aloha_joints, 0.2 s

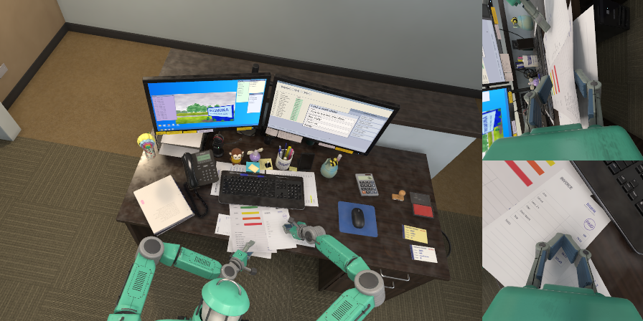R joints 101 53 51 91 117 21 -28, 618 -331 15, 46 46 -76, 71 -70 0, 0. L joints 76 3 72 101 1 65 25, 492 -159 38, 75 -52 -41, -50 -4 -87, 40. Torso joints 224. Base. Camera -39 -20 1565, 56 -4 -83, 5 -100 7
[1.322, 0.048, 1.250, 1.768, 0.019, 1.128, 0.428, 0.35, 1.761, 0.929, 0.884, 1.595, 2.045, 0.362, -0.493, 0.00, 0.224, 0.000, 0.000, 0.000]

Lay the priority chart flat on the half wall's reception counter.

[1.307, 0.032, 1.257, 1.748, 0.001, 1.133, 0.447, 0.35, 1.756, 0.926, 0.886, 1.591, 2.049, 0.364, -0.496, 0.00, 0.224, 0.000, 0.000, 0.000]
